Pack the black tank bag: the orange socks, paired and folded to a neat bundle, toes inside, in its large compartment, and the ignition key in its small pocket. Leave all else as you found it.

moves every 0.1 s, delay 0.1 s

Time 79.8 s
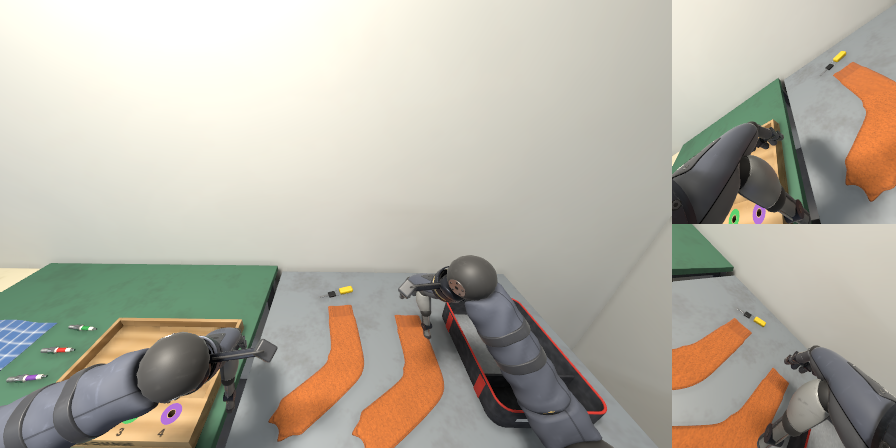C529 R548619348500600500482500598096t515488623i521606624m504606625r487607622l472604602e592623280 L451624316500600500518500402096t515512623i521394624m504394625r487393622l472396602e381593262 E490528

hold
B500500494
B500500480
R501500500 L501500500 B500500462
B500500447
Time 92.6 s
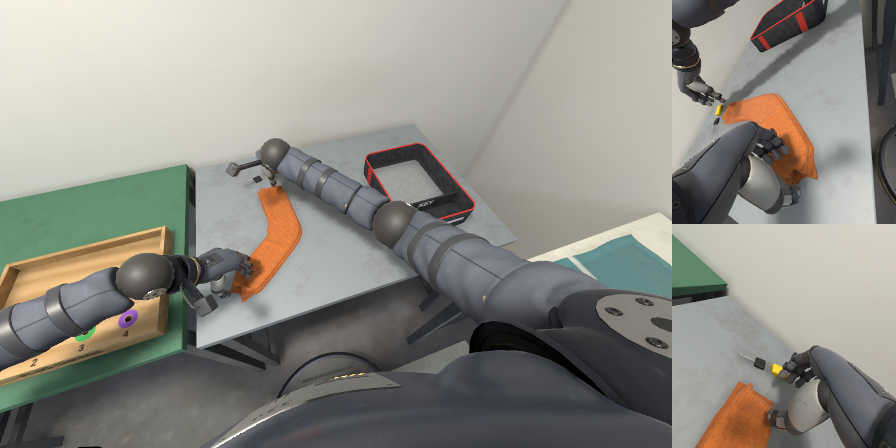C556 R449634385493599515457483589044t515517625i521576625m504576626r487577622l473579609e530596311 L440641300497600496447495415045t515483624i521423625m504424625r487423622l472421609e368577231 E485555

L501500501
hold
hold
R506494499t500497500i500504500m500503500r500503500l500503500 L501504500502500499500
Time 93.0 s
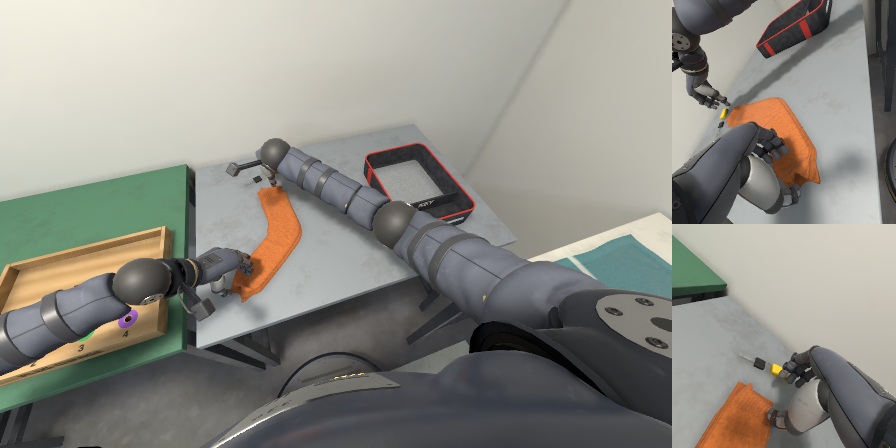C556 R449634385493599515457483589044t515517625i521576625m504576626r487577622l473579609e530596311 L441641301499600498447498415045t515483624i521423625m504424625r487423622l472421609e367577230 E485555

R513487498t500493500i500507500m500507500r500507500l500507500 L501508500503500498500
R523479495499499500500 L501513499504500498500
R533475492499498499500 L501515500505500497500
R543476488499495499500 L501514501505500497500
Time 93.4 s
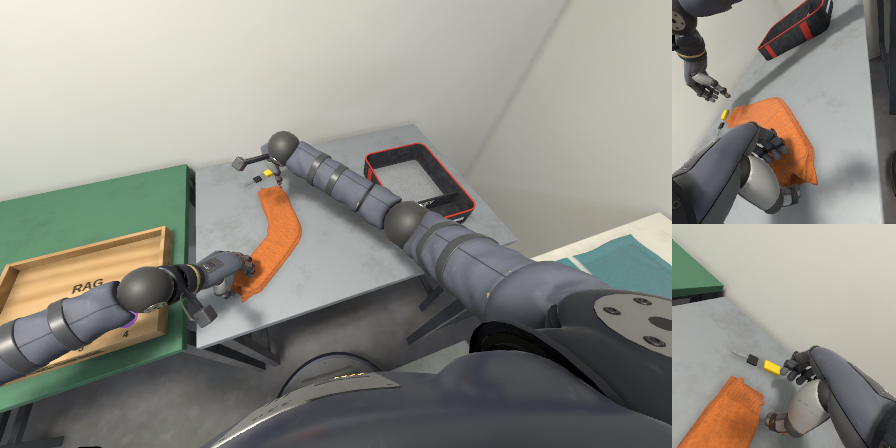C556 R456628383493599514456484588056t515511625i521582625m504583626r487583622l472586609e536597312 L441646301502600503447504415045t515483624i521423625m504424625r487423622l472421609e368579229 E485555

R549480483498492498500 L501510501505500498500t500496500i500503500m500504500r500504500l500504500
R554487479497489498500 L502506501503500499500t500495500i500504500m500505500r500505500l500505500
R556493477496488497500 L501504501502500499500i500504500r500505500l500505500
R556496477496487497500 L501504503i500504500m500505500r500505500l500505500
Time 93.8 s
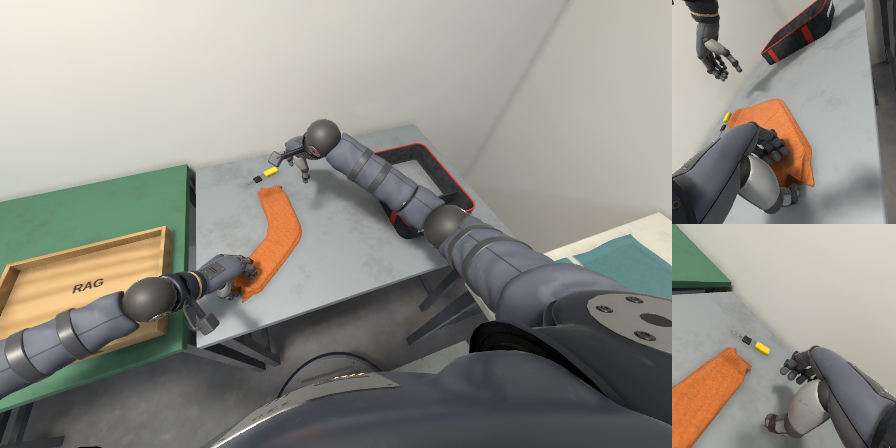C555 R480620374494599511443488582058t515510625i521583625m504583626r487584622l472586609e563601311 L442648302505599509447511416039t514482624i521427625m504428625r487428622l472426609e368581227 E485555

R555497477496486497500e559494490 L501505504502500499500i500504500m500505500r500505500l500505500
R556497477496486497500 L502505503502500498500i500504500m500505500r500505500l500505500
R556496477496487497500 L502505503i500504500m500505500r500505500l500505500
R555496477496487497500 L501505503502499499500t501496500i500504500m500505500r500505500l500505500
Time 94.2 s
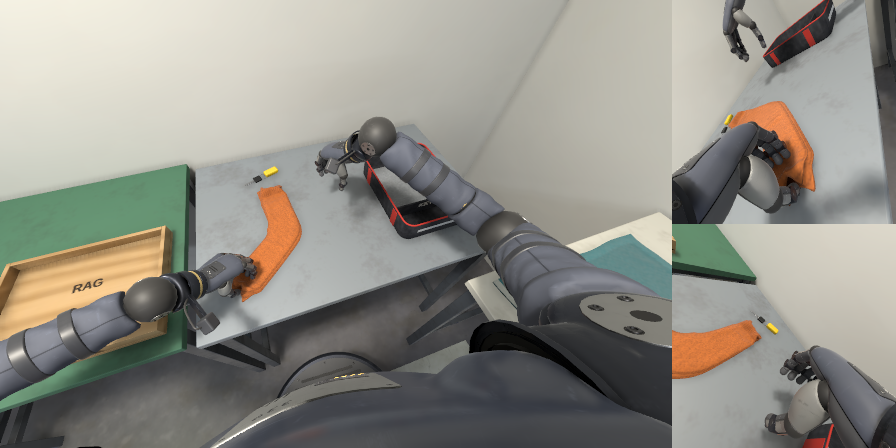C555 R504618364497600505428494569058t515510625i521583625m504583626r487584622l472586609e587598305 L442648303507599511448513416033t514481624i521432625m504434625r487434622l472432609e368581227 E485555

R553496477496487497500 L501505503502500499500i500504500m500505500r500505500l500505500
R546496481496489498500 L501505503502500498500t501500500i500504500m500505500r500505500l500505500
R536497486497491498500 L502505504502500498500t501501501i500504500m500505500r500505500l500505500
R522499492498494499500 L502505504502500499500i500504500m500505500r500505500l500505500
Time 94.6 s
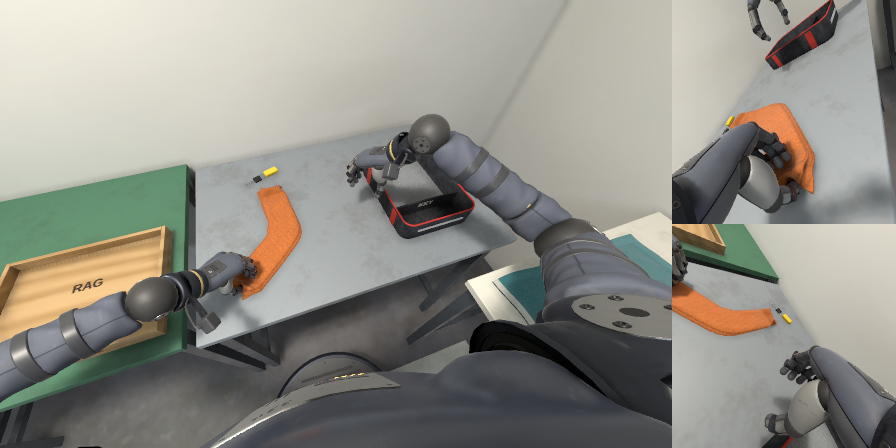C555 R523617355500600501418499557058t515510625i521583625m504583626r487584622l472586609e605591297 L443648305508599513448516416027t514481624i521437625m504440625r487440622l472438609e368582227 E485555

R510500496 L501506503502500499500i500504500m500505500r500505500l500505500
R503500499 L500506503502500499500i500504500m500505500r500505500l501505500
L500507503502499499500i500504500m500505500r500505500l501506500
Li500504500m500505500r500505500l500505500
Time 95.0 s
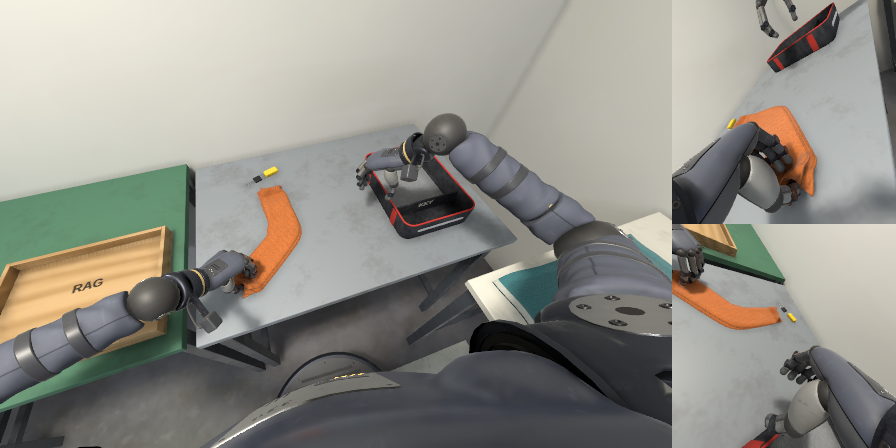C555 R526616353500600500416500555058t515510625i521583625m504583626r487584622l472586609e608590295 L444647306509598516448518416023t515483624i521442625m504446625r487446622l473445609e369583227 E485555

L500507502501500499500i500504500m500505500r500506500l500505500
Li500504500m500505500r500505500l500505500
Li500505500m500504500
L500505502500499500500i500505500
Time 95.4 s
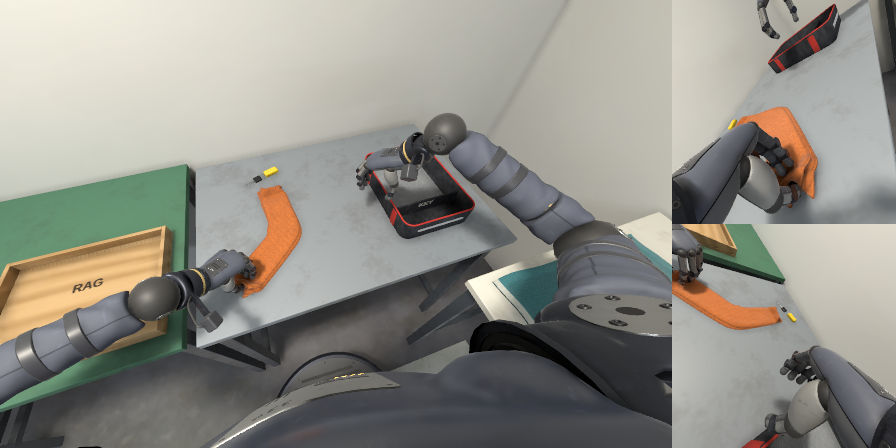C555 R526616353500600500416500555058t515510625i521583625m504583626r487584622l472586609e607590295 L444647306509598516448518417019t515484625i521447625m504452626r487452622l472451610e369583227 E485555

L501501503498499501500i500505500
L503493506495498503500t500494500i500504499e501496516
L505483509492498505500t500485499i499504499m500502499e501493524
L506476510490498506500t501479497i499506498m500504498
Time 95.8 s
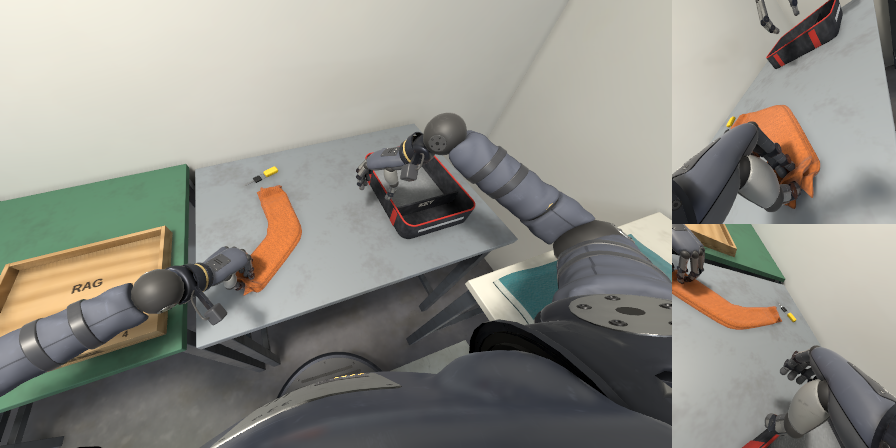C556 R526616353500600500416500555058t515510625i521583625m504583626r487584622l472586609e608590295 L445644308505600508449510414008t515477625i521454624m504454625r487453622l472452609e370582233 E485555

L506476508489498506500t502477495i499507497
L504481506491498505500i499508497m501503498
L503487504494499504500t501485495
L501493502497499502500t501485495i500509496
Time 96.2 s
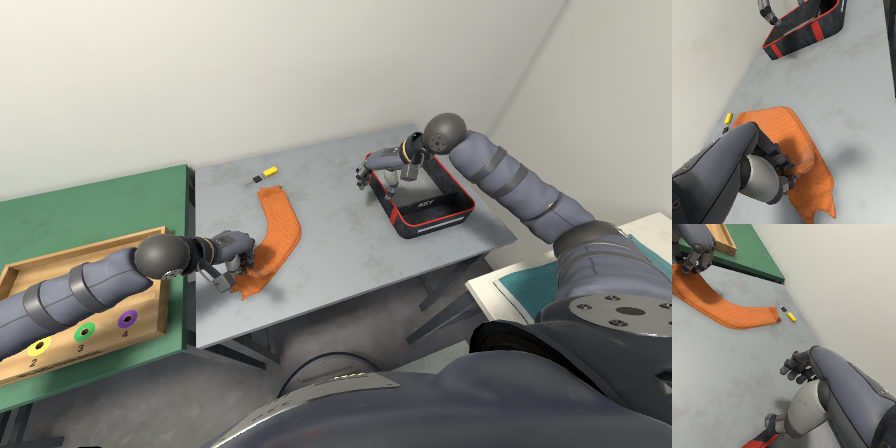C556 R526617353500600500416500555058t515510625i521583625m504583626r487584622l472586609e608590295 L447636310497600495452495413000t515468624i520454624m505456624r487453622l472452609e372580243 E485555

Li500509496
L500500500
Lt501484495
hold
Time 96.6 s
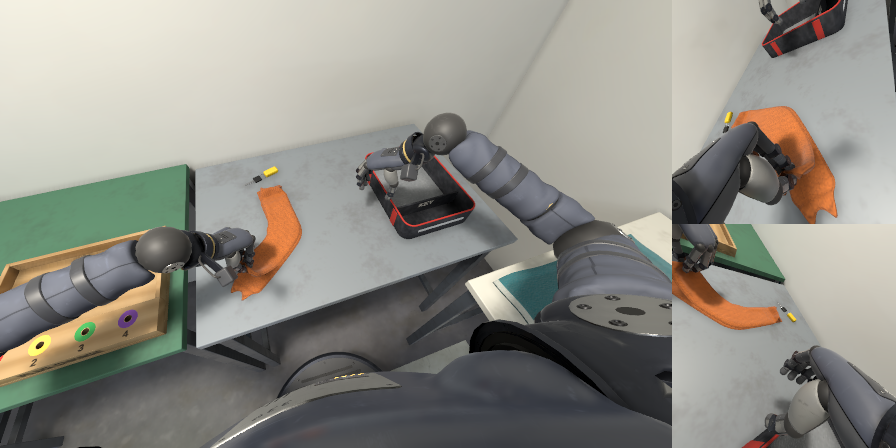C556 R526617353500600500416500555058t515510625i521583625m504583626r487584622l472586609e608590295 L447635310497600495452494412000t515468624i520453624m505455624r487453622l472452609e372580244 E485555

hold
L502498502499500500500
L504495506499498500500
L507490514498496501500
L510486521497494501500
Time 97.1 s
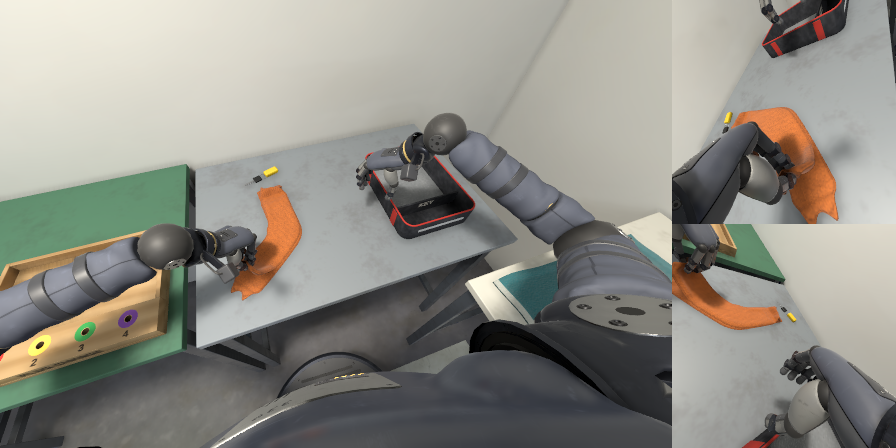C556 R526617353500600500416500555058t515510625i521583625m504583626r487584622l472586609e608590295 L448634312497600493454493412000t515468624i520453624m505455624r487453622l472452609e374580248 E485555

L512484527496492502500
L513486531495490502500
L512491534494488502500
L510497535494487502500
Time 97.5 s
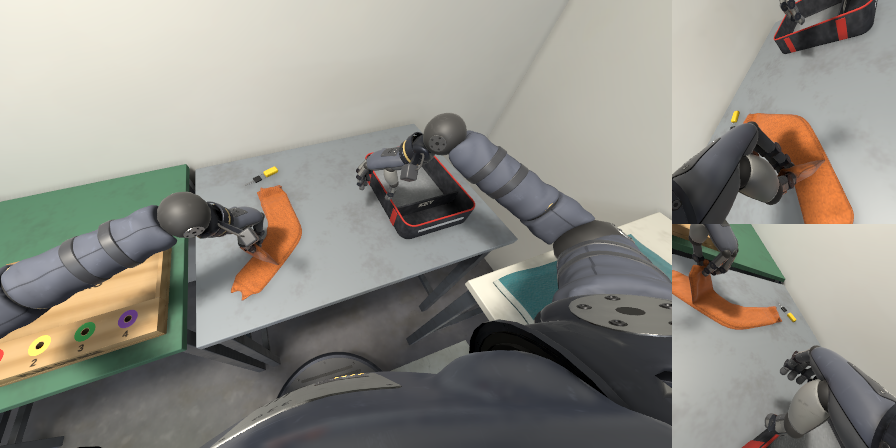C556 R526617353500600500416500555058t515510625i521583625m504583626r487584622l472586609e608590295 L452629322496599487464487408000t515468624i520453624m505455624r487453622l472452609e379580259 E485555

L508504533494488502500e525498531
L505511529495489502500
L504517524497491501500
L503522519498493501500
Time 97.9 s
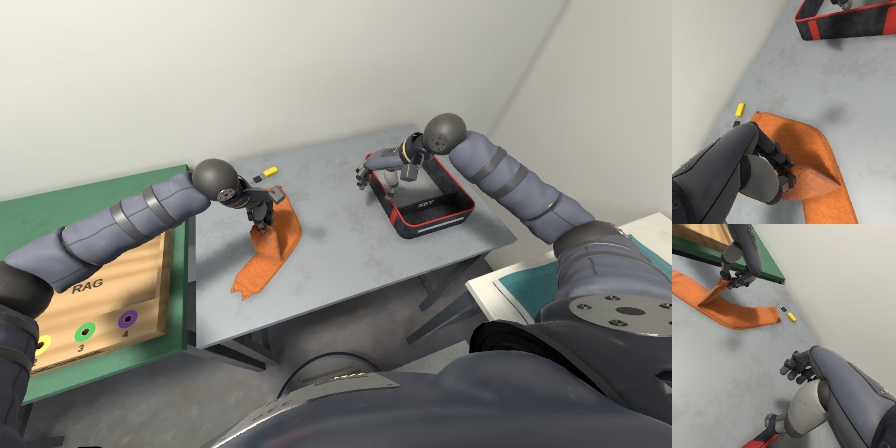C556 R526617353500600500416500555058t515510625i521583625m504583626r487584622l472586609e608590295 L456631337496597477483476404000t515468624i520453624m505455624r487453622l472452609e392581273 E485555

L502524517498494501500
R500500500 L503524517498494500500
L503520515500495500500
L502516512501496500500
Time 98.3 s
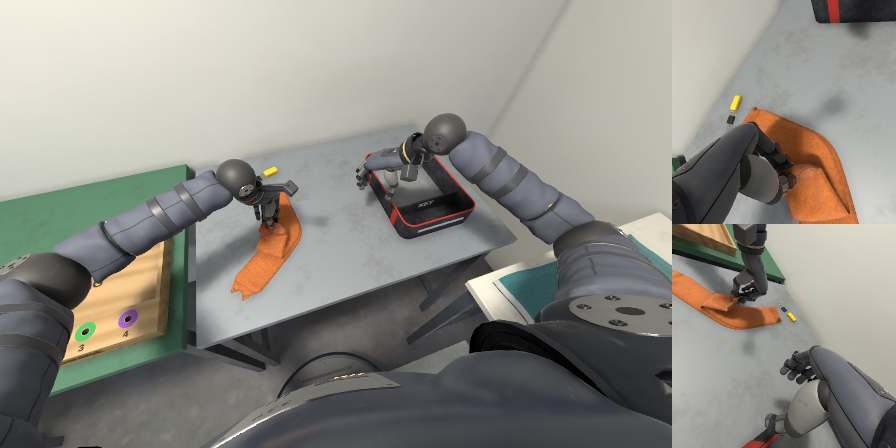C556 R526617353500600500416500555058t515510625i521583625m504583626r487584622l472586609e608590295 L457641344498596473492473404000t515468624i520453624m505455624r487453622l472452609e399585277 E485555

L501510508502498500500t502489497i500504499m499498500r500496501l499496501
L500504505504499500500t501501500i501486503m499489501r499483502l498484502
L500500503505499500500t500512501i501476502m499473501r500474500l498476501
L500499502505500500500t500517501i500476501m500470502r500476499l500476499
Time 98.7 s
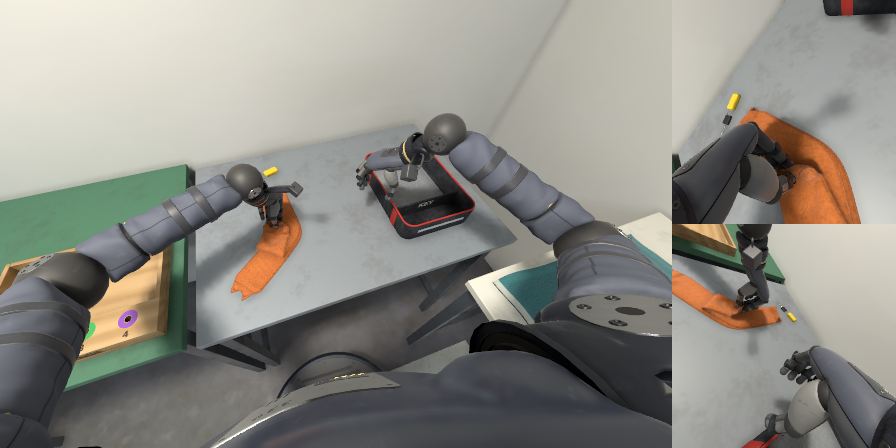C556 R526617353500600500416500555058t515510625i521583625m504583626r487584622l472586609e608590295 L458645348499597477495477403004t515467623i521447626m504448625r487443623l471442611e400587277 E485555

L500499502505500500500m500481500l502485498
L500499502505500500500i500491499
L500499502504500499500t500502500m500499499l501497499
L500499502504500499500
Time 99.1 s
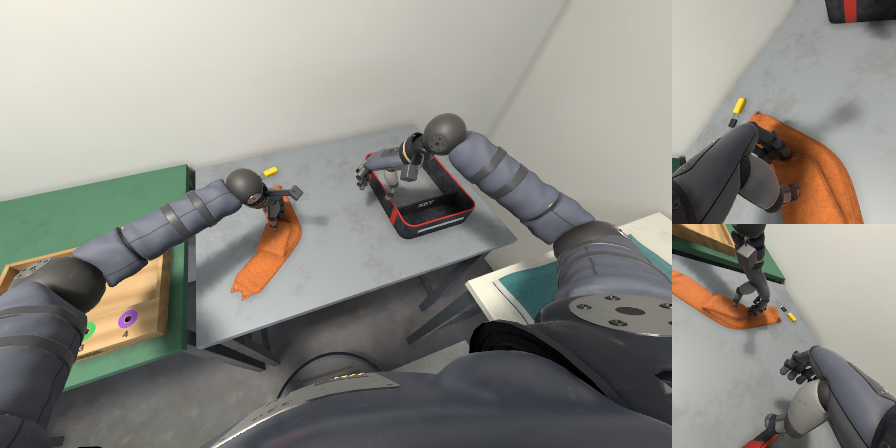C556 R526617353500600500416500555058t515510625i521583625m504583626r487584622l472586609e608590295 L458644349499599483495483402042t515482624i521426626m504424626r487424622l472423609e399587276 E485555

L500499503505500500500
L500499506506500500500
L500500511507500500500
L499500517507500499500e502499502
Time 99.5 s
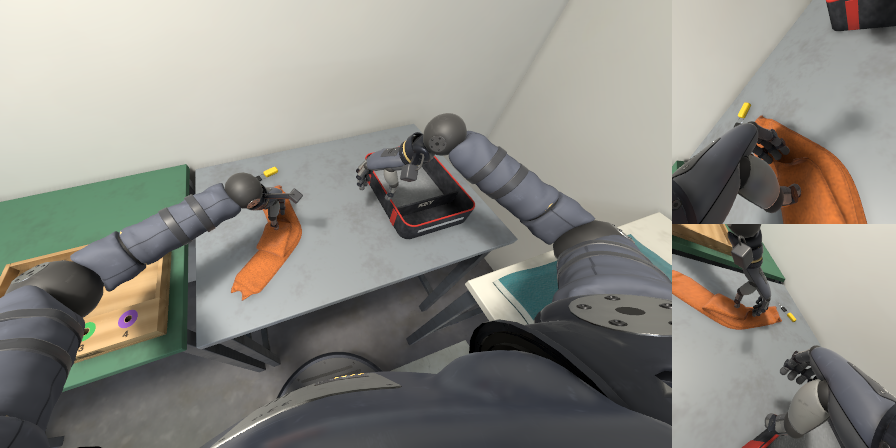C556 R526617353500600500416500555058t515510625i521583625m504583626r487584622l472586609e608590295 L458644352499600491495491401044t515483624i521424626m504424625r487423622l472421609e399588275 E485555

L499497520507500499500
L499493521508500500500
L499487515507500500500
L498481505504501500500
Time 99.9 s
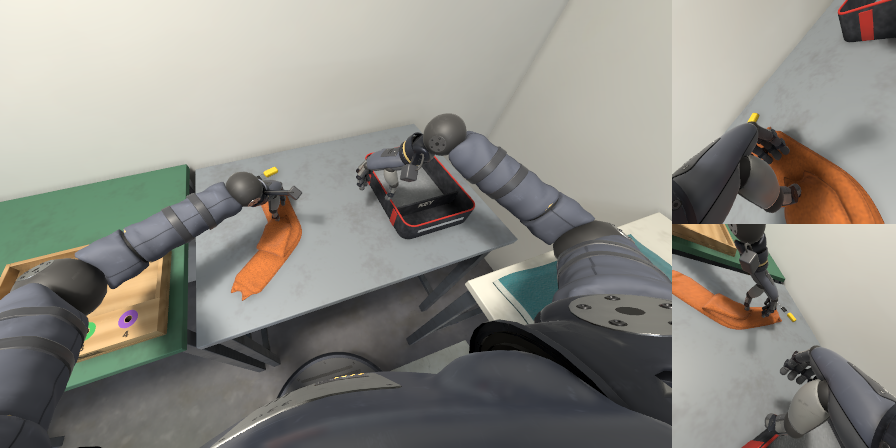C556 R526617353500600500416500555058t515510625i521583625m504583626r487584622l472586609e608590295 L458642360500600502494502400044t515483624i521424626m504424625r487423622l472421609e400588276 E485555

L495479489502504500500
L493481473500507500500
L490488459498511500500
L488494449498514500500e465491469
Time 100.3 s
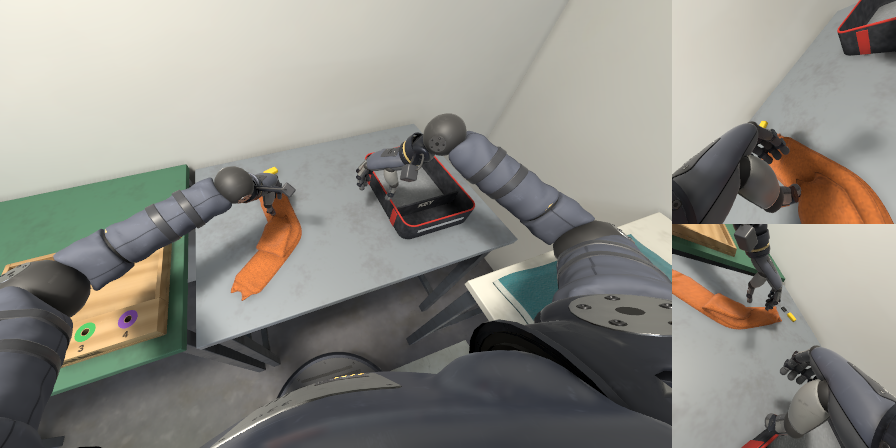C556 R526617353500600500416500555058t515510625i521583625m504583626r487584622l472586609e607590294 L456635356500600505489505401044t515483624i521424626m504424625r487423622l472421609e394585273 E485555

L487498443498515501500e464489464
L487499440497516501500e466488461
L488500440497516500500e470487460
L488500441497515500500
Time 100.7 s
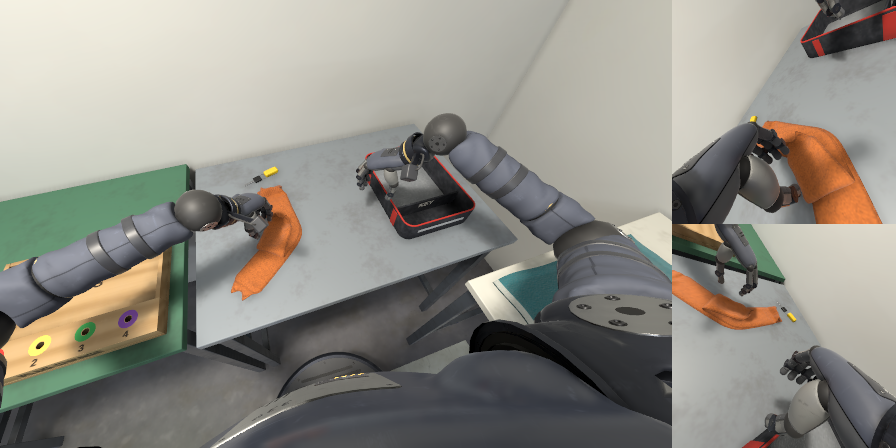C556 R526617353500600500416500555058t515510625i521583625m504583626r487584622l472586609e608590295 L450632330500600502465502406044t515483624i521424626m504424625r487423622l472421609e376579254 E485555

L487503447497513500500
L487509453497511500500
L488515463498508500500
L490519474499504500500
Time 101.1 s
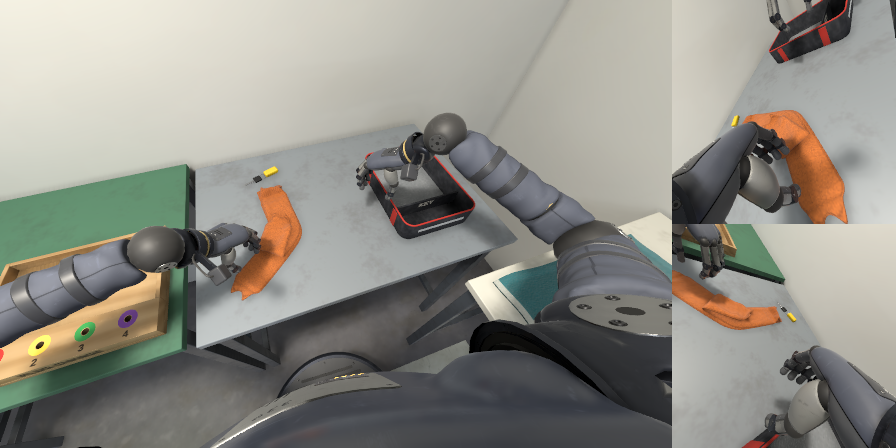C556 R526617353500600500416500555058t515510625i521583625m504583626r487584622l472586609e608590295 L444635308499600499449499414044t515483624i521424626m504424625r487423622l472421609e368575237 E485555

L492518483
L495513490
L497507495
hold
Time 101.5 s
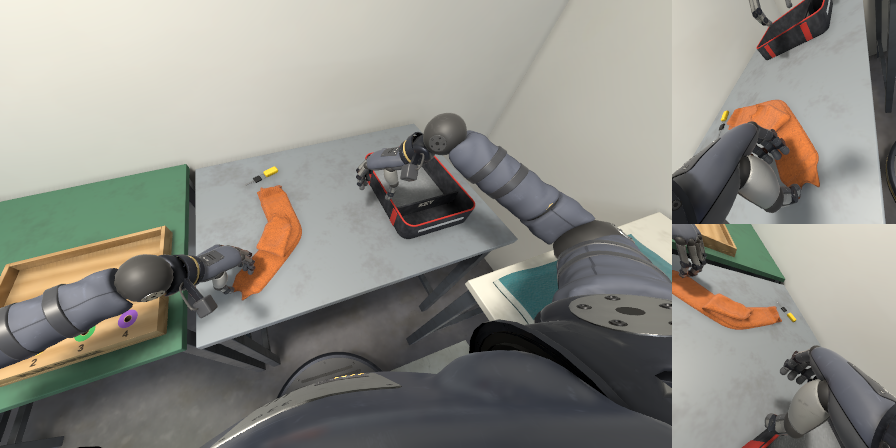C556 R526617353500600500416500555058t515510625i521583625m504583626r487584622l472586609e608590295 L442641302499600499447498415044t515483624i521424626m504424625r487423622l472421609e367575233 E485555

hold
L500503500
L500508500501500500500
L500513499502500499500
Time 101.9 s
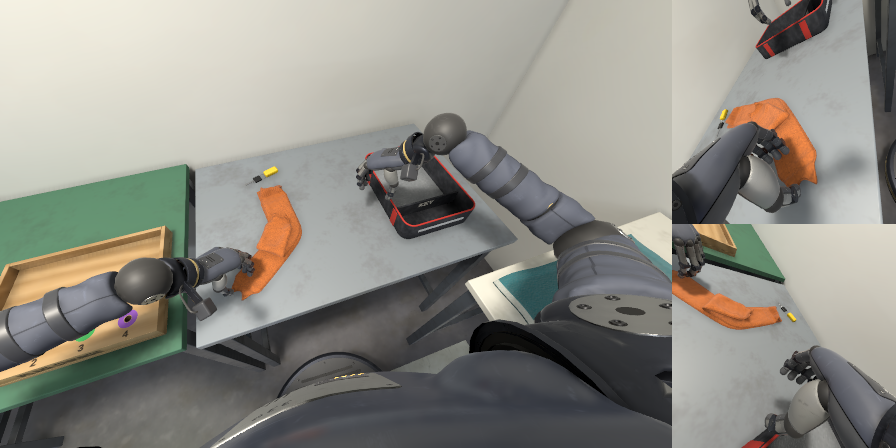C556 R526617353500600500416500555058t515510625i521583625m504583626r487584622l472586609e608590295 L441642301499600499447499415044t515483624i521424626m504424625r487423622l472421609e367576232 E485555

L499516498503500498500
L499514499
L500510499502500499500t500495500i500505500m500504500r500505500l500505500
L501505501t500494500i500506500m500505500r500506500l500506500
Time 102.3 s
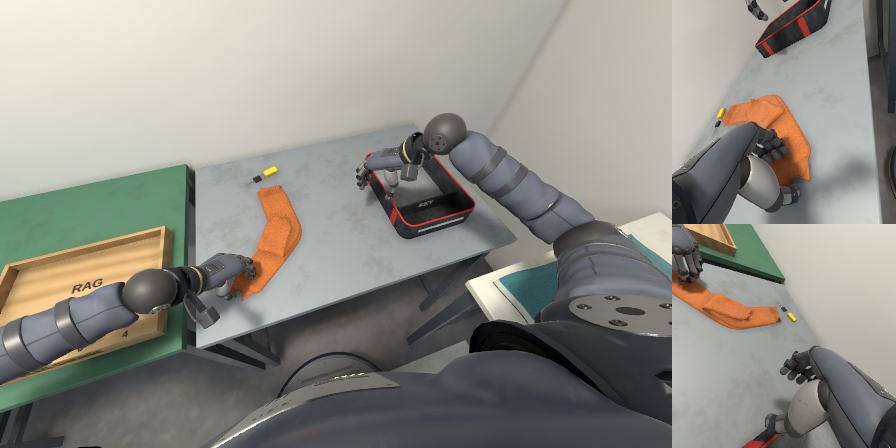C556 R526617353500600500416500555058t515510625i521583625m504583626r487584622l472586609e608590295 L441648301501600502447502415044t515483624i521424626m504424625r487423622l472421609e368578230 E485555

L501503502i500506500m500505500r500506500l500506500
L501503503t500495500i500506500m500505500r500506500l500506500
L501503503501500500500t500494500i500506500m500505500r500506500l501505500
L501503504i500506500m500505500r500506500l501505500
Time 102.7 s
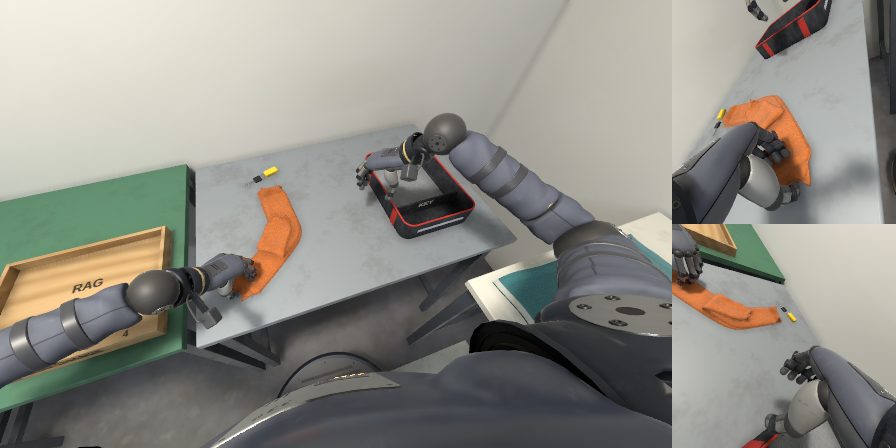C556 R526617353500600500416500555058t515510625i521583625m504583626r487584622l472586609e608590295 L442648302502600503447503415034t515480625i521431626m504431625r487431622l472430609e368579231 E485555

L501503503501500499500t500493500i500507500m500505500r500506500l500505500
L501503504t500493500i500507500m500505500r500506500l500505500
L501504504t501492499i500507499m500505500r500506500l500505500
L502504504t500491499i500507499m500505500r500506500l500505500
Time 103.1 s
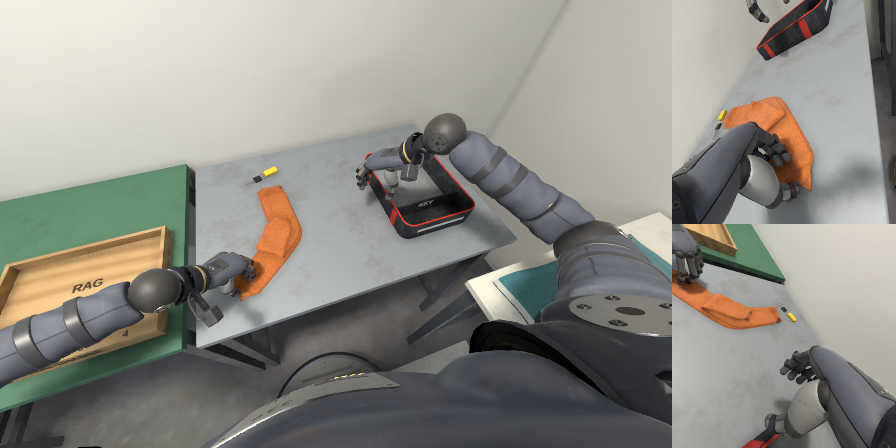C556 R526617353500600500416500555058t515510625i521583625m504583626r487584622l472586609e608590295 L442648303502600504447504415026t515478625i521438626m504436625r487438622l472435609e368580232 E485555

L502504503501500499500t500491499i500506500m500505500r500506500l500505500
L502503503i500505500m500505500r500506499l500505500
L501503503t501493500i500505500m500505500r501506499l500505500
L501503504501500500500t501494500i500506499m500505500r501506500l500505500
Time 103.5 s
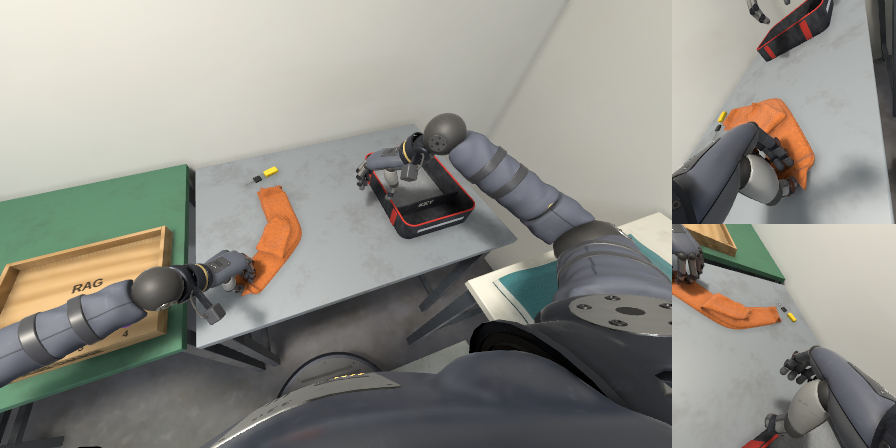C556 R526617353500600500416500555058t515510625i521583625m504583626r487584622l472586609e608590295 L443648304503600504447505415011t514471625i521446626m504443625r487447622l472442609e369580233 E485555

L501503503t501493500i500505499m500505500r500505500l500505500
Lt500492499i500505499m500505500r500504500l500505500
L500504502t500492499m500505500l500505500
Lt500491499m500505500
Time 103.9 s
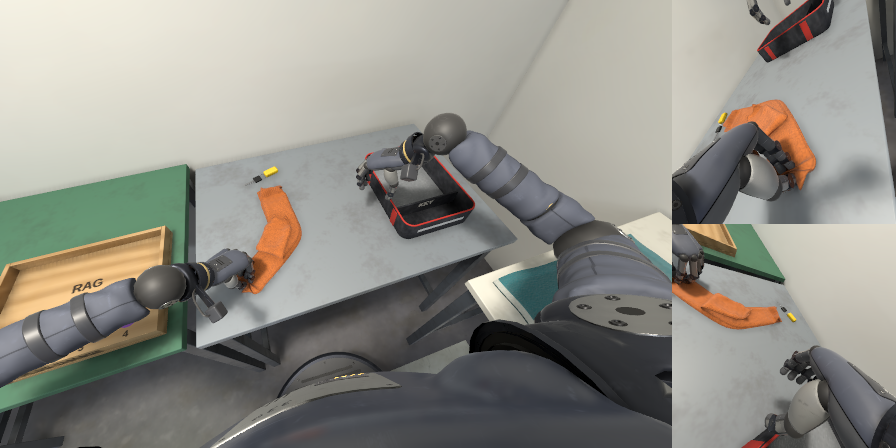C556 R526617353500600500416500555058t515510625i521583625m504583626r487584622l472586609e608590295 L444648305503600505447506416002t515467625i521451625m504449625r488453622l472448609e369581233 E485555

L500503501
L500501502t501491498i499504499m500502499
L500498503499499500500t502484495i499508497m501504498
L502490505497498501500t502478492i498511495m501506497
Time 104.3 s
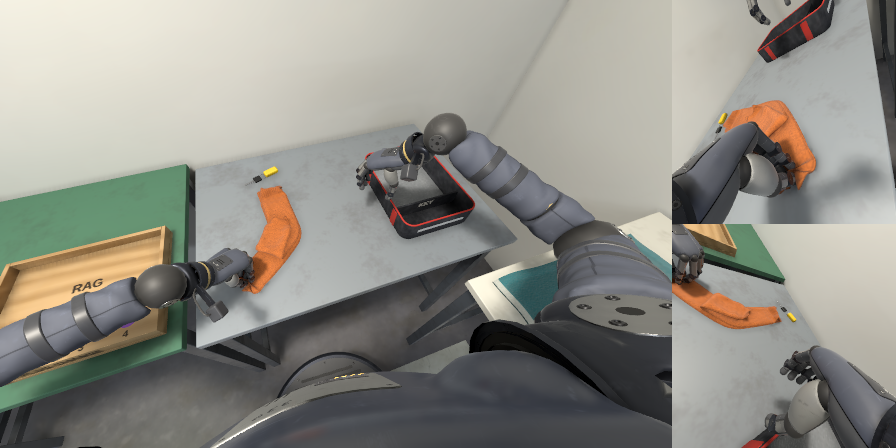C556 R526617353500600500416500555058t515510625i521583625m504583626r487584622l472586609e608590295 L444648305503600505447505415000t514466626i521451625m504451626r488453622l472451609e369581234 E485555

L505481507495498503500t503477492e502493518
L506476509494498504500i498512495e503491523
L505476509494497504500e503491522
L504481506495498503500
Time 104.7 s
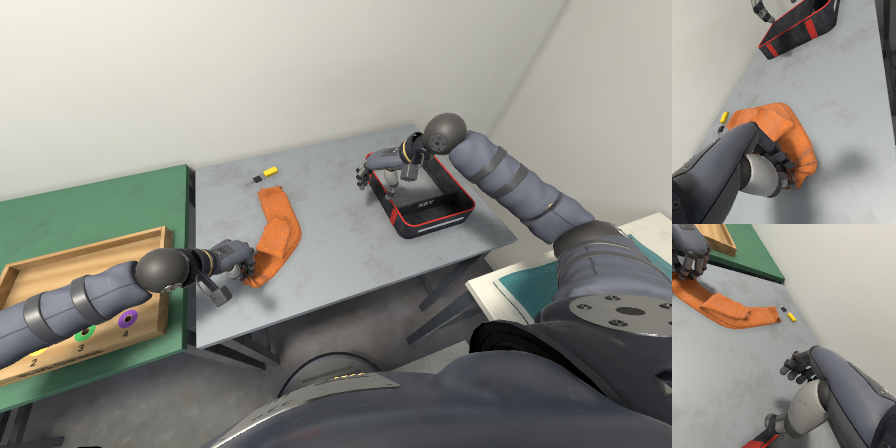C556 R526617353500600500416500555058t515510625i521583625m504583626r487584622l472586609e608590295 L446640308498600497450497414000t514465625i520450625m504451626r488453622l472451609e370578242 E485555

L503487504497499502500
L501493501t503477492
hold
L500500500
